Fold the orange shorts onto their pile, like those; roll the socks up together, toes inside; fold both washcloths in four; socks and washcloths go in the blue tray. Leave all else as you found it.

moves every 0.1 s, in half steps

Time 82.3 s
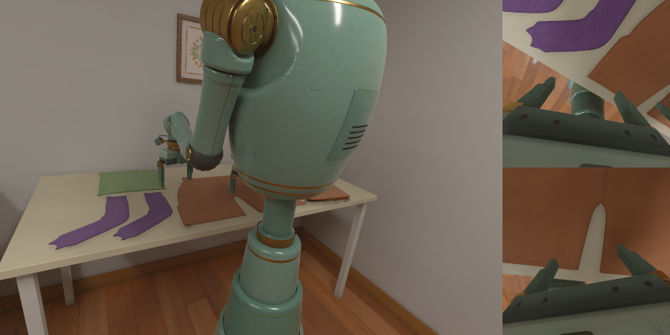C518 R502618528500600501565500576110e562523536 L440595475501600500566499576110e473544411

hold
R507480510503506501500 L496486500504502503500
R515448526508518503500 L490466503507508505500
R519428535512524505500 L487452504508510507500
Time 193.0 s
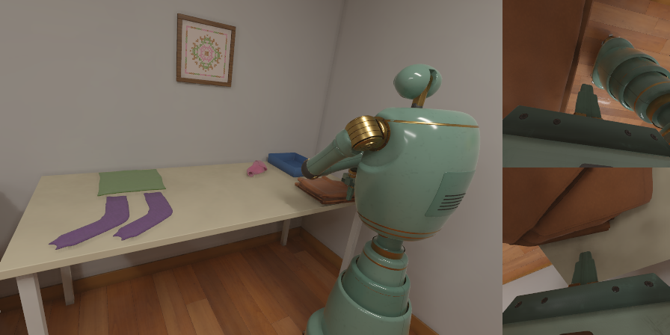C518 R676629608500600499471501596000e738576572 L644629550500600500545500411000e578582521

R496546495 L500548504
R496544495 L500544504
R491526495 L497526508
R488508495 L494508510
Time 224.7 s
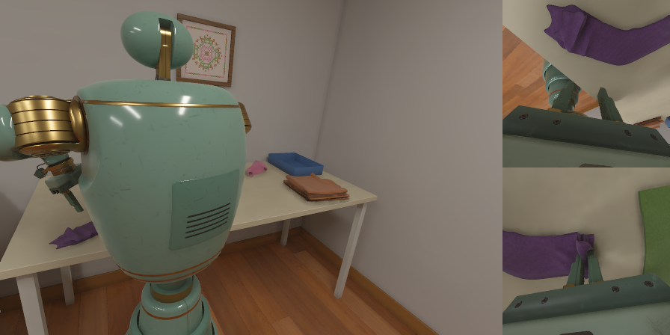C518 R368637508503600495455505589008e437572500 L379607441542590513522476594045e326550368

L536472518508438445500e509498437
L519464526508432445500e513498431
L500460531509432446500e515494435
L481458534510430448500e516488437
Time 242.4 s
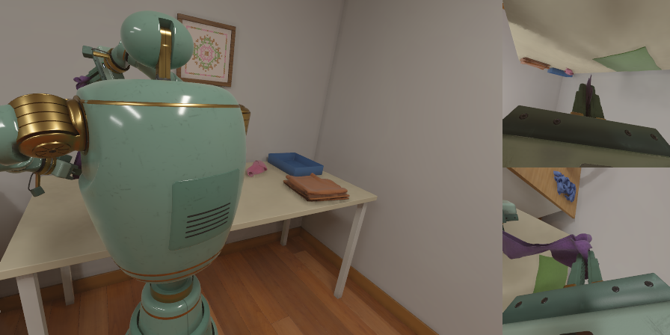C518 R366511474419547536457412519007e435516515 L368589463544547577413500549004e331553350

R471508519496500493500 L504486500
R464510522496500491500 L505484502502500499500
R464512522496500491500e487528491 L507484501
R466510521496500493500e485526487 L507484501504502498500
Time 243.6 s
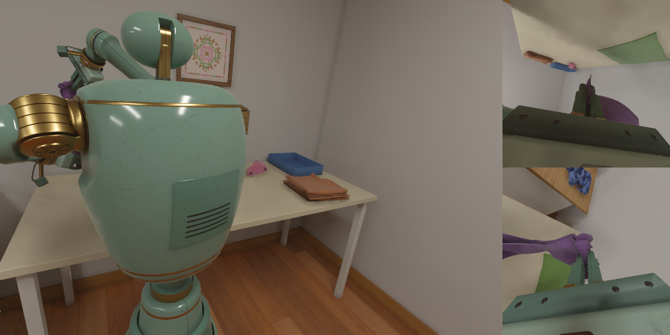C518 R345518487431566531440425527007e427525508 L371580464546542578414500551004e330551350

R496538502496500491500 L508480503
R504544498496500491500 L509480505502500499500
R504546498495502489500e496522495 L509480505
R502546499495502489500 L508480503502500499500
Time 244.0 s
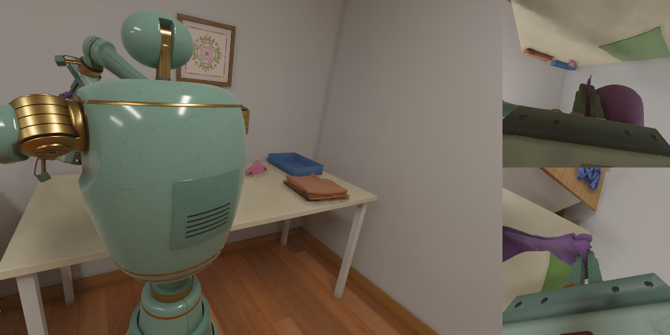C518 R343528488437572529434431531007e426529508 L373575465546541579414500551004e330550351

R504546498495500489500 L508478503504498498500
R504546500495500489500 L509478505
R504546500494502487500 L509478505502500499500
R504546498496502487500 L508480503
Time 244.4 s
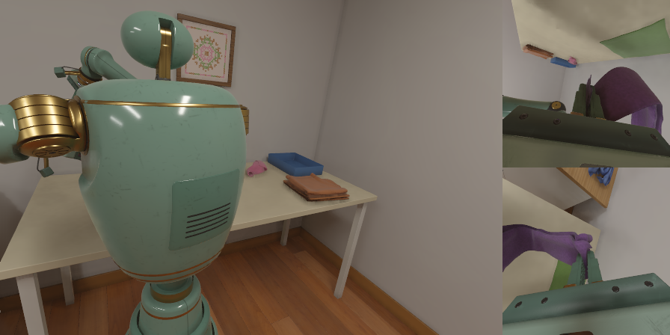C518 R344538488444579526429438534007e426533508 L375571466546540580413500550004e329549352

R503546496497502488500 L509480505502500499500e495488507
R504544498495500489500 L512478505502500499500e486458512
R504544500495500489500 L512478505501500497500e479426512
R504540500496502491500 L514480506503502496500e481410520
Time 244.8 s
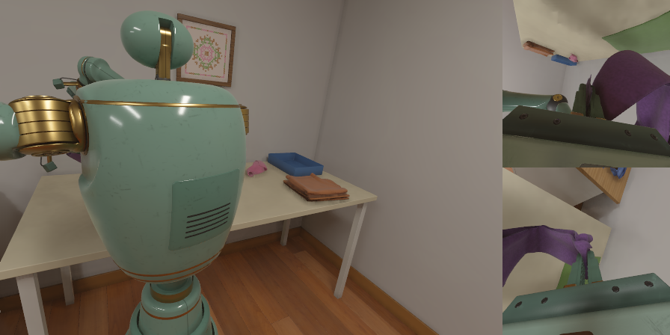C518 R344548488451584524425445536007e426537507 L377566467546538580413500550004e327540355

R504536498496502491500 L513484503e486396525
R504528498496500493500 L499488498500498500500e493406517
R502514499498500496500 L494494496e499448507
hold
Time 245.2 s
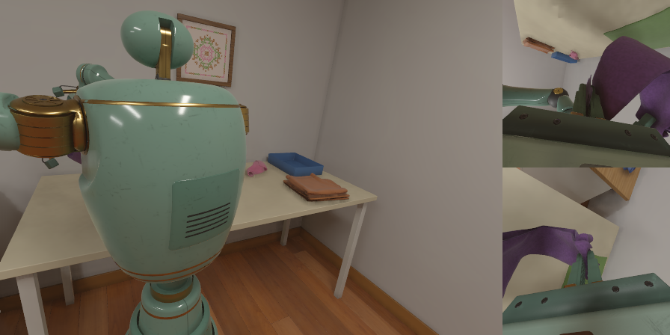C518 R345554488455587522422450538007e426540506 L377564467546537581413500550004e325523358

hold
hold
hold
hold
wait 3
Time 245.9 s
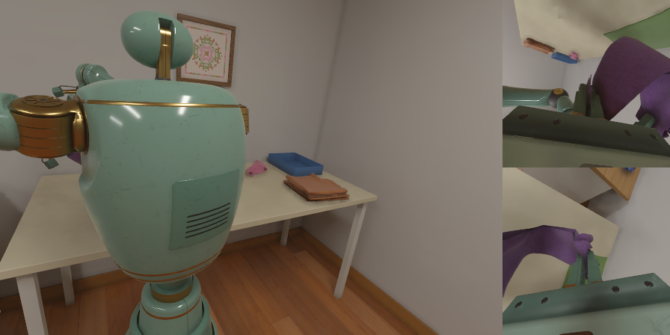C518 R345554488455587522422450538007e426540506 L377564467546537581413500550004e325523358

R502502499 L500500500507506514500
R502504499 L500502500515512526500
R502506499 L502504499517514530500
R502504499 L502504499518514531500
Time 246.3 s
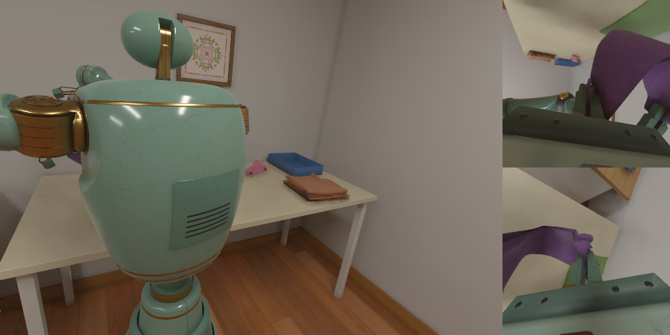C518 R345556488455587522422450538007e426541506 L377565467546537580420479556004e325524359

R502504499 L500502500518514531500e501514497
R502504499 L500502500518514531500
R502504499 L502504499518514531500
R502504499 L502504499518514531500
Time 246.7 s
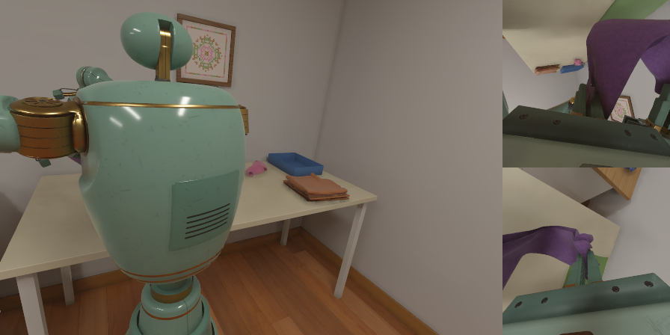C518 R345556488455587522422450538007e426541507 L377565467546538581432457559004e325526358

R502506499 L502504499517514530500
R502504499 L500504500517514530500
R502504499 L500502500519516531500
R502504499 L502502499519516531500
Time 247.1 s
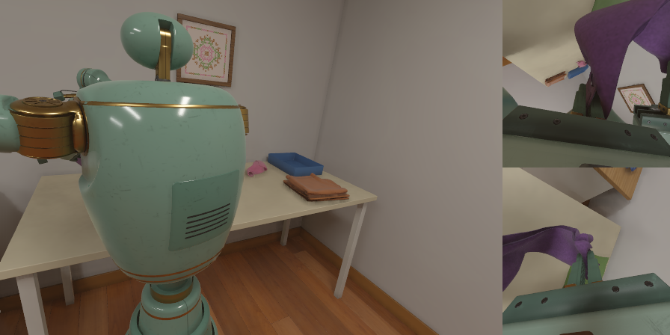C518 R345558488455587522422450538007e427542507 L377566467546537581453433557004e325526358

R502504499 L502504499518514531500
R502504499 L502504499518514531500
R502506499 L502504499518514531500
R502506499 L500504500517514530500
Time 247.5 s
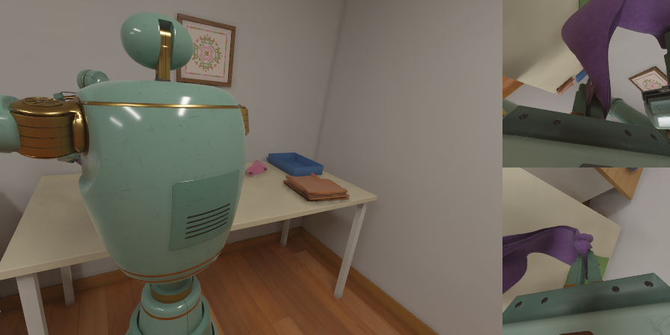C518 R345559488455587522422450538007e427543507 L377567467546537581477417551004e325526359

R502504499 L500504500517514530500
R503504501 L502502499518514531500
R503506501 L502502499518514531500
R502506499 L502504499518514531500e502502499
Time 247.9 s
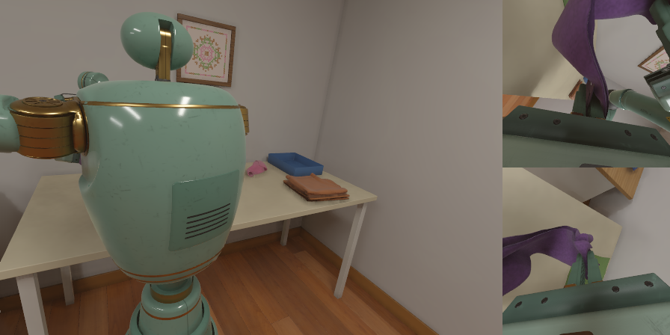C518 R345560488455587522422450538007e427544507 L377568467546537581499409542004e325526359

R502504499 L500504500518514531500e501500502
R502504499 L500504500518514531500e501500502
R502506499 L502502499518516531500e501494502
R502504499 L502502499517516530500
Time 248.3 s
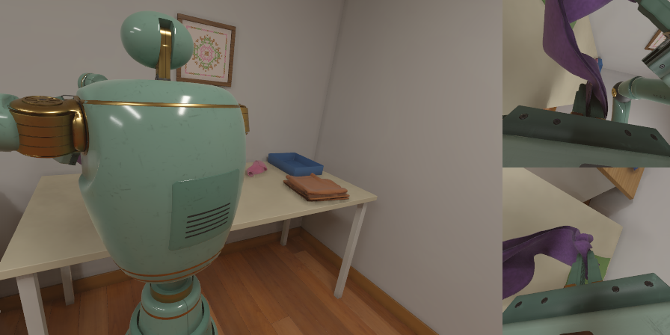C518 R345562488455587522422450538007e428545507 L377569467546537581528408526004e325526360

R502504499 L500502500517514530500
R502504499 L500504500518514531500
R502506499 L502504499518514531500
R502504499 L500504500518514531500
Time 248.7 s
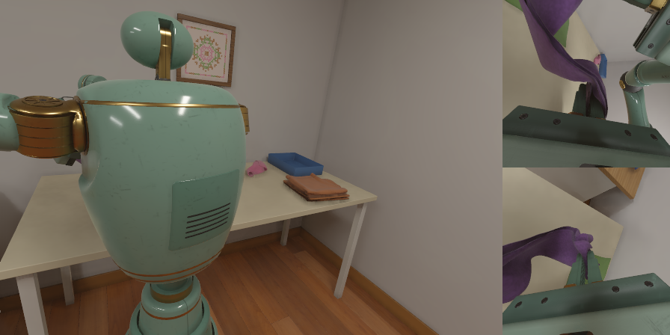C518 R346563488455587522422450538007e428546507 L377570467546537581551415510004e324525360

R502504499 L500504500518514531500
R502504499 L502502499517514530500
R502504499 L502502499517514530500
R502504499 L500504500518514531500
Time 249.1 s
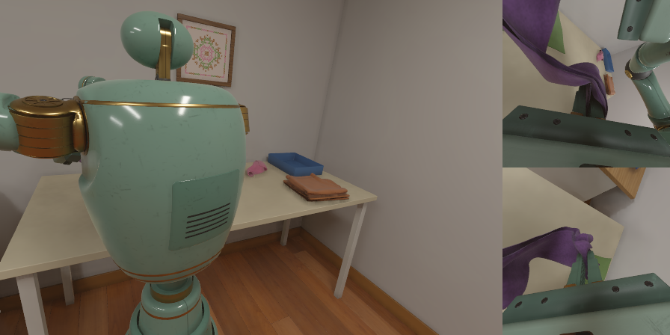C518 R346564488455587522422450538007e428546507 L377571467546537581570429493004e324524361

R502506499 L500504500518514531500
R503506501 L500504500517514530500
R503504501 L500504500517514530500
R502504499 L500502500518514531500
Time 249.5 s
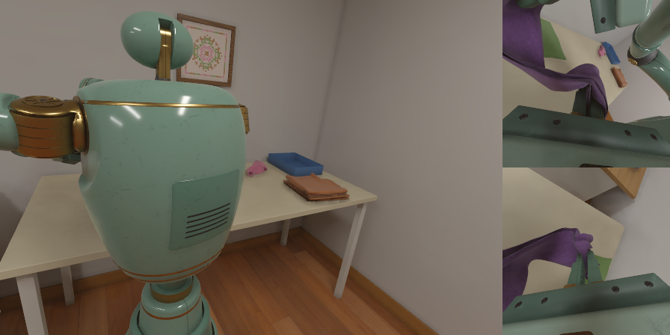C518 R346565488455587522422450538007e429547507 L377572467546537580582448477004e324524362

R502504499 L502502499518514531500
R502504499 L501502497518514531500
R502504499 L500504500518514531500
R502506499 L500504500518514531500
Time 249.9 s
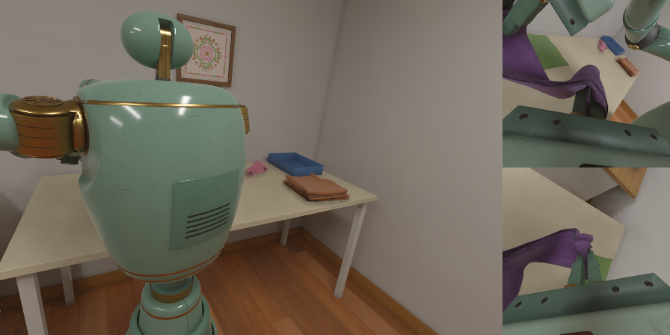C518 R346567488455587522422450538007e429548507 L377573467546538580589473462004e324525362

R502506499 L502504499517514530500
R502504499 L502502499519514529500
R502504499 L500502500519514531500
R502504499 L500504500518514531500
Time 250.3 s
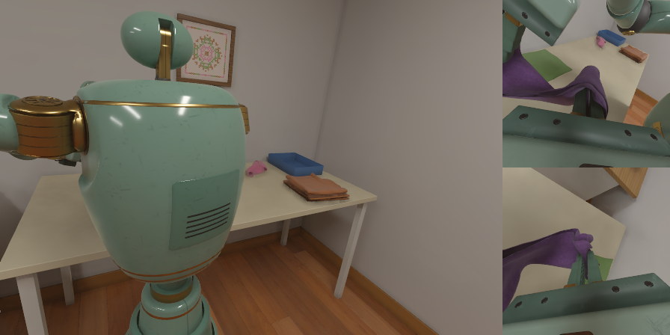C518 R346568488455587522422450538007e429549507 L377574467546537581587500450004e324526362

R502504499 L502504499517514530500
R502504499 L502502499517514530500
R502504499 L500502500518514531500
R502504499 L500504500517512530500
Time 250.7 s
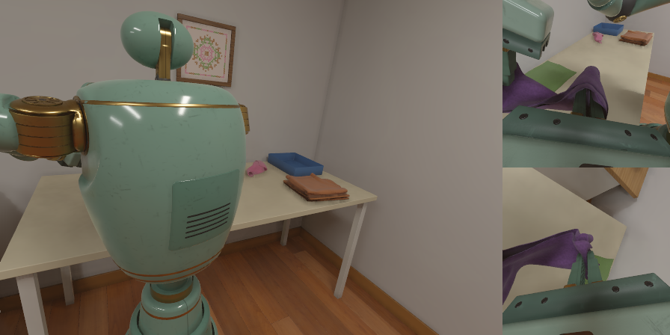C518 R346569488455587522422450538007e430550507 L377575467546537581578526443004e324526362

L502502499509508518500
L502498499503502505500
R502500499 L502498499
hold
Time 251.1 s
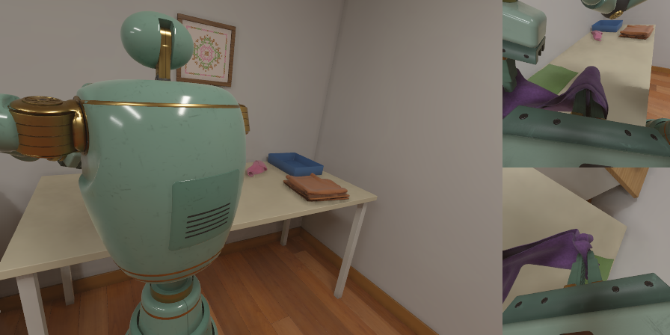C518 R347569488455587522422450538007e430550508 L377575467546537581576531442004e324527362

hold
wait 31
R503502496497500499500 L500500500508506512500
R505504496492500497500 L500502500513510522500
R505504496490500498500 L500502500514512524500
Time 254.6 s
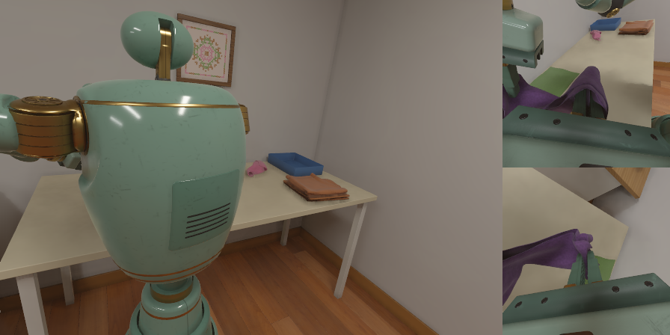C518 R347570487456587520422452540007e430550508 L377575467546537581571540441004e324527362

R505504496490500498500 L502502499514512524500
R505504496492500497500 L502502499515510526500
R505504496492500497500 L500502500514510524500
R505504493490500498500 L500502500514512524500
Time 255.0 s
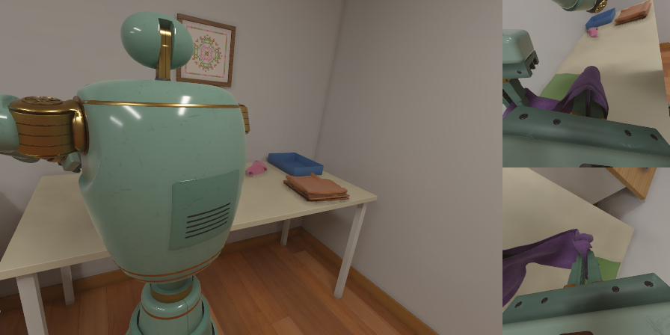C518 R348571486457589514421455543007e431551508 L377576467546537581557558441004e324528362

R505504493490500498500 L502502499513512527500
R505504496492500497500 L502502499512510525500
R505504496492500497500e502510495 L502502499514510524500
R504504494490500498500 L500502500514512524500
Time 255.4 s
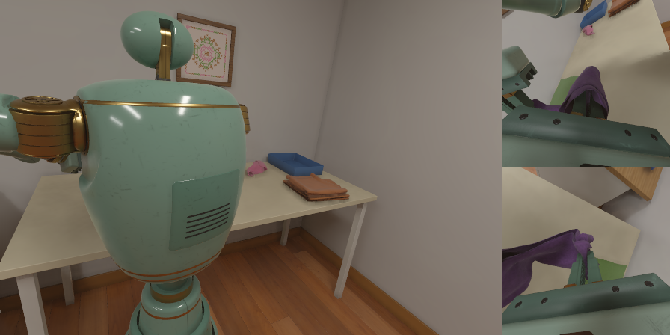C518 R349572485459591508421460545007e431553508 L377577467546537581539573444004e324528362

R505504493490500498500 L500502500514512524500
R506504495492500497500 L500502500514512524500
R505504496492500497500 L500502500515510526500
R504504494492500497500 L502502499515510526500
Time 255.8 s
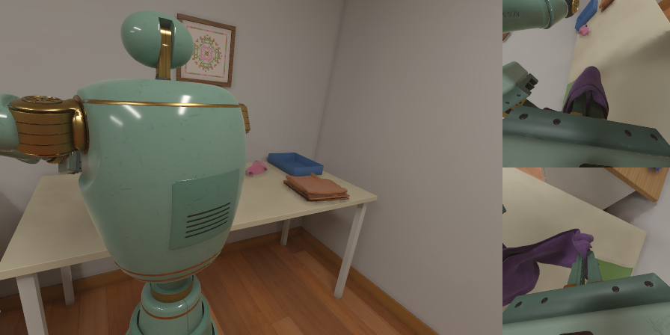C518 R349573484460592502420464548007e432554508 L377577467546537581519584450004e324528362

R505504493492500497500 L502502499514512524500
R506504495490500498500 L500502500514512524500
R505504496489500496500 L500502500514512524500
R504504494492500497500 L502502499514510524500
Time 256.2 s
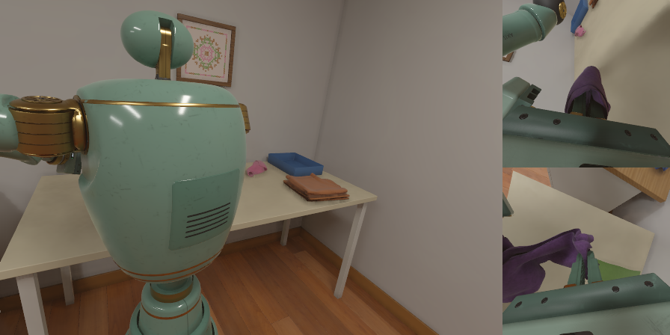C518 R350574483461592496419468550007e433555508 L377578467546537581501590457004e324529362

R504504494492498497500 L502502499514510524500
R505504493490500498500 L500502500515512526500
R506504495490500498500 L500502500514512524500
R506504495490500498500 L502502499514512524500
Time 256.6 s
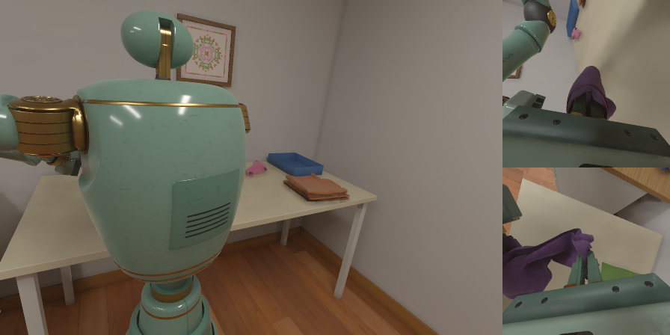C518 R351575481463592489419473552007e433556508 L377579467546537581478593470004e324529362

R504504494492500497500 L502502499514510524500
R504504494492500497500 L502502499514510524500
R505502496492500497500 L502500499514512524500
R505502496490500498500 L500500500515512526500
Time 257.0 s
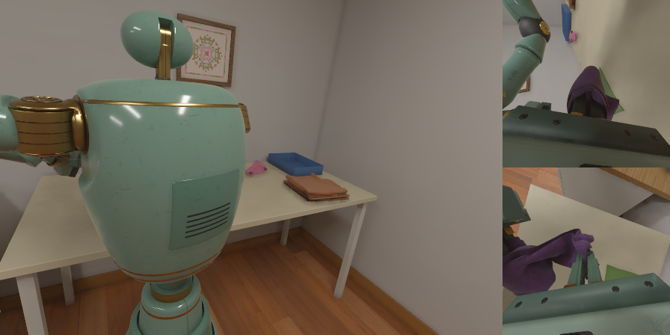C518 R352576480465592484418478553007e434557508 L377579467546537581460590482004e324530362

R506504495490500498500 L500502500515512526500
R506504495492500497500 L502502499514510524500
R504504494492500497500 L502502499511510523500
L500502500508506516500
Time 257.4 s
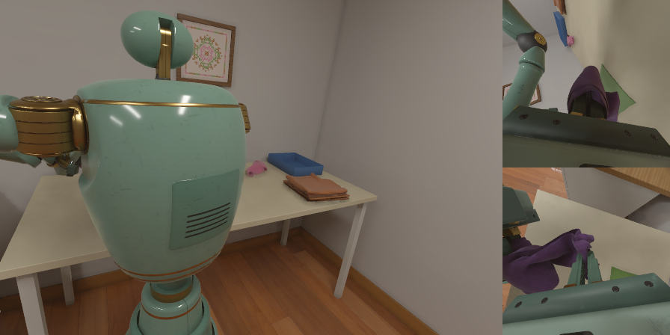C518 R353577479466591478418483554007e435558508 L377580467546537581443582495004e324530363

R502500499497500499500 L500500500
R502498499
hold
hold
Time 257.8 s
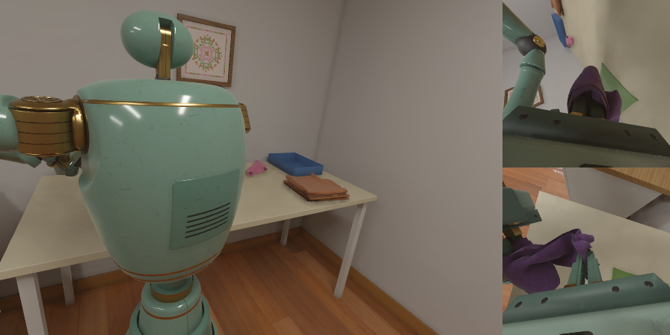C518 R353578479466591477418484554007e435559508 L377580467546537581440580497004e324530363

R503500496499500498500 L502498499505506511500
R505500496 L502498499512510521500
R506498495498498496500 L502500499515512526500
R506498495 L500500500515512526500
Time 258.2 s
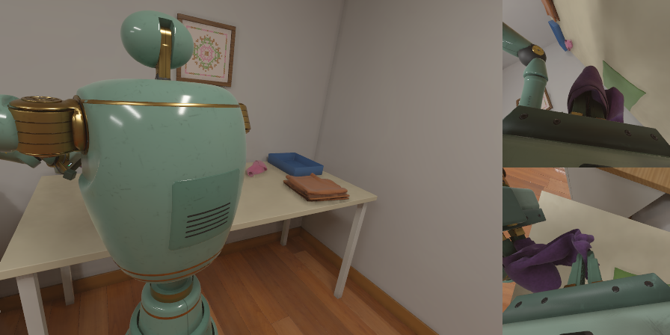C518 R353578478468592476417485554007e435558509 L377580467546537581431572506004e324530363

R505500493499498498500 L500498500514512524500
R505500493498498496500 L502498499514512524500
R506500495 L502498499515512526500
R505500496498500496500 L500500500515510526500
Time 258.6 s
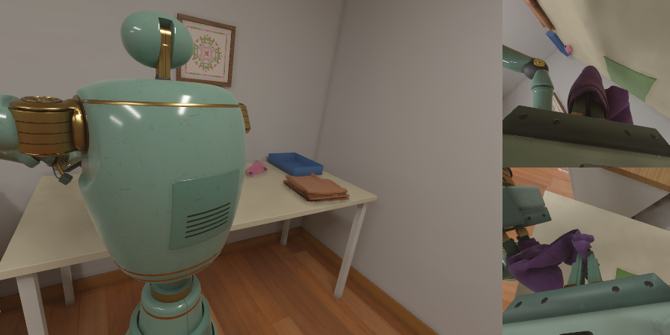C518 R355578477470592474416488553007e434558509 L377580467546537581419554521004e324530363

R505500496 L500500500514510524500
R506498495498498496500 L502498499514512524500
R506498495 L502498499515512526500
R506498495496500497500 L502498499515512526500
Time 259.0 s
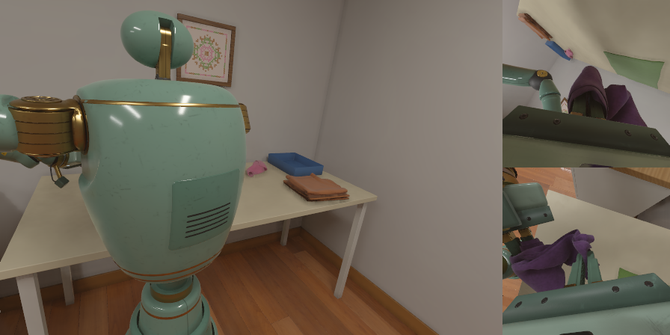C518 R356578476472592473416490553007e434557509 L377580467546537581413535534004e324530363

R505498493496500497500 L502500499514512524500
R505498493498498496500 L500500500514512524500
R504498494 L500498500515512526500
R505500496499498498500 L502498499515510526500
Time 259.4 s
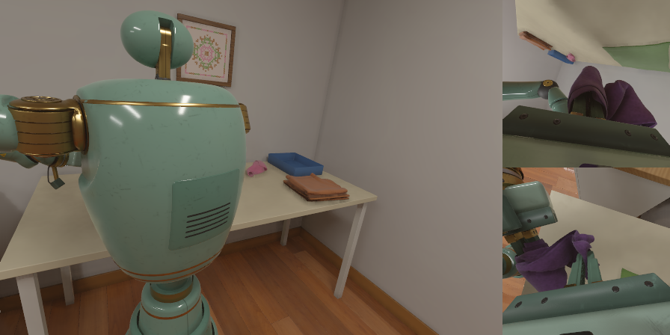C518 R356577475474592472415492552007e434557509 L377580467546537581411514544004e324530363

R506500495498498496500 L502498499515510526500
R506500495 L502498499514512524500
R506498495498500496500 L500500500514512524500
R506500495498498496500 L500500500515512526500
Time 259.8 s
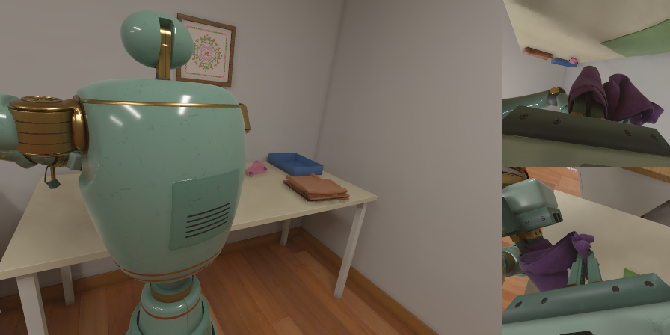C518 R357578474476593471414494552007e434556509 L377580467546537581414495551004e324530363

R506500495 L502498499515512526500
R505500493498498496500 L502498499512512525500
R505498493 L502500499514510524500
R505498496496500497500 L502500499514510524500
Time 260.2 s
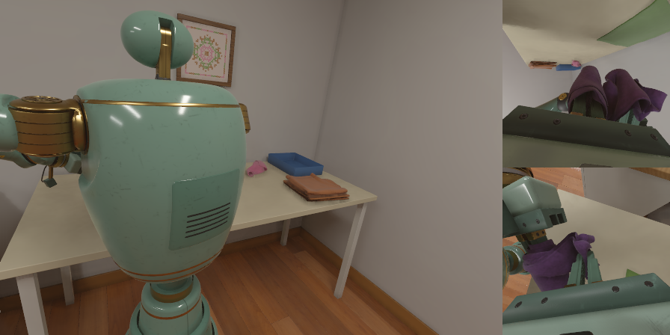C518 R358578473479593470414497550007e434556509 L377580467546537581422473557004e324529363

R506498495 L502498499515512526500
R506498495498498496500 L500498500515512526500
R506500495 L500500500514512524500
R504500494498498496500 L500498500514510524500
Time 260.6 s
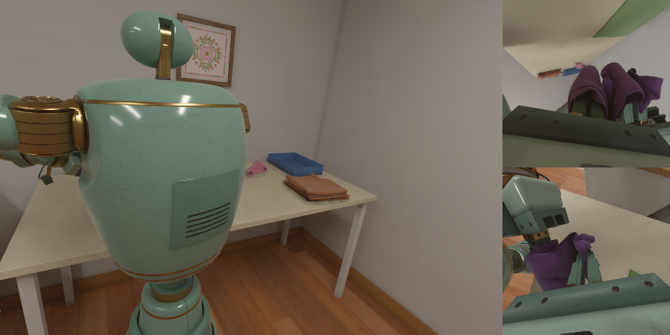C518 R360578471481593468413499550007e434555509 L377580467546537581436451559004e324529363

L502498499508506516500
R502498499
hold
hold
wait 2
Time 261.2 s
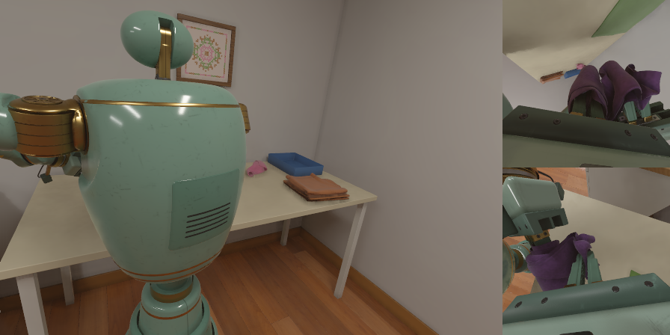C518 R360578471482593467413500549007e433555509 L377580467546538581440447559004e324527364

R496500502500500500508
R493500504500500500523
R491498504
R493496508501500502510
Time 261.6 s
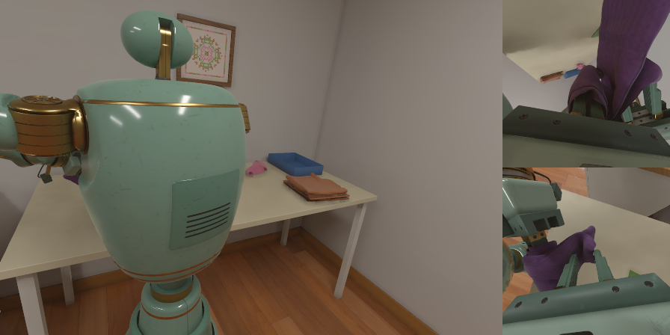C518 R358578472482593467413500549030e433555508 L377580467546538581440447559004e324527364

R499480516
R505464524500500500510e501482511
R507458528
R508458530500500500510
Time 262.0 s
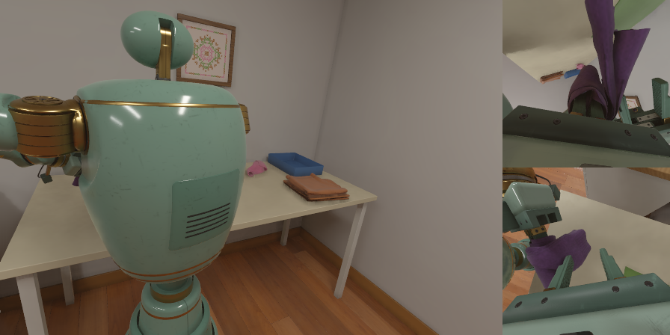C518 R359571477481593468413500549050e433551510 L377580467546538581439447559004e324527364

R508458530
R507462528
R503476516
hold
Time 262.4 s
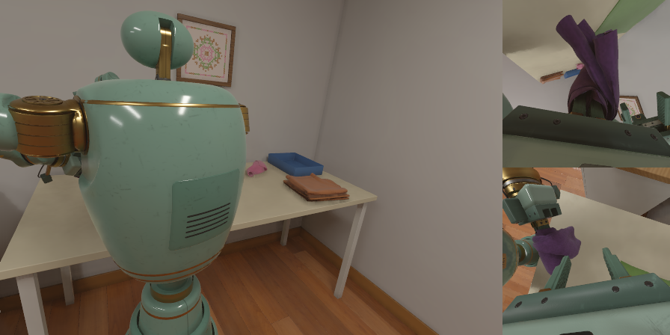C518 R360564482481593467413500549060e434545514 L377580467546538581440447559004e324527364

R502498499
hold
hold
hold
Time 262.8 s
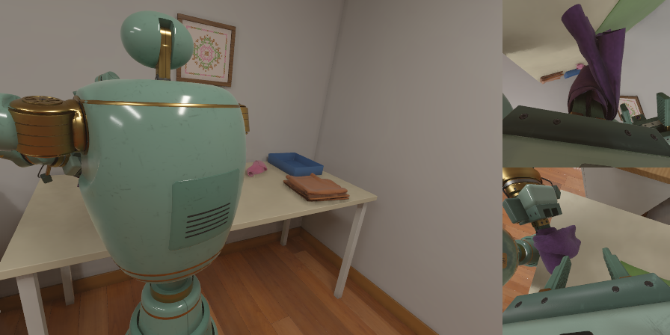C518 R360564482481593468413500549060e434545514 L377580467546538581440447559004e324527364

hold
hold
hold
hold
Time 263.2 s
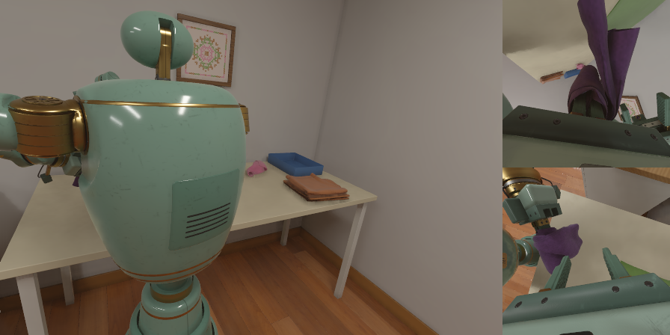C518 R360564482481593468413500549060e434545514 L377580467546538581440447559004e324527364

hold
hold
hold
hold
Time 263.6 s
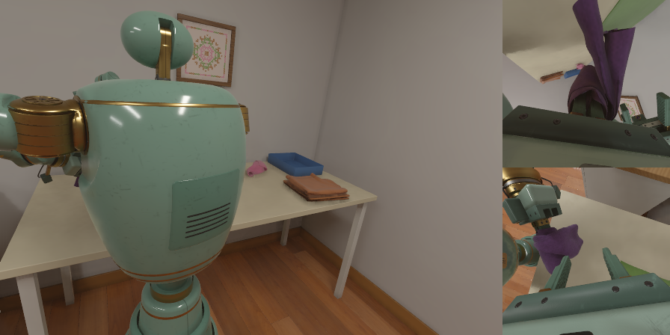C518 R360564482481593467413500549060e434545514 L377580467546538581440447559004e324527364

hold
hold
hold
hold
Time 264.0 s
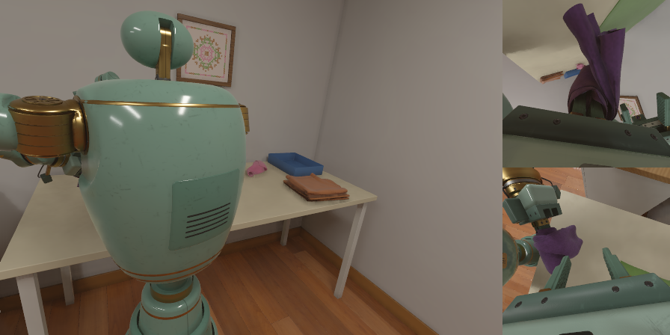C518 R360564482481593467413500549060e434545514 L377580467546538581440447559004e324527364

hold
hold
hold
hold
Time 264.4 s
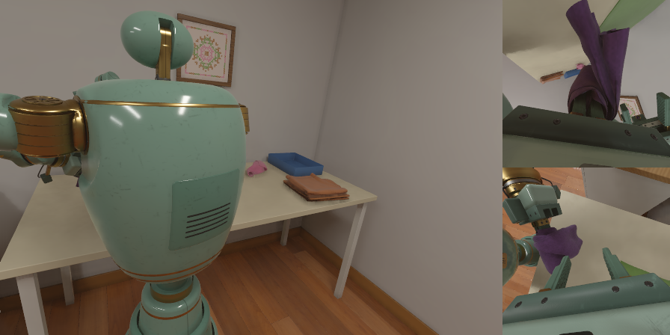C518 R360564482481593467413500549060e434545514 L377580467546538581440447559004e324527364

hold
hold
hold
hold
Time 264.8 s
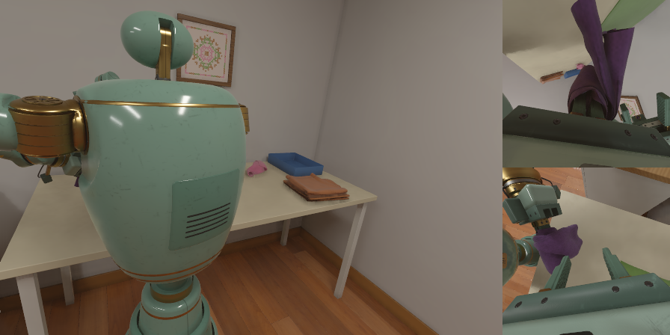C518 R360564482481593467413500549060e434545514 L377580467546538581440447559004e324527364

hold
hold
hold
L500500500508506512500
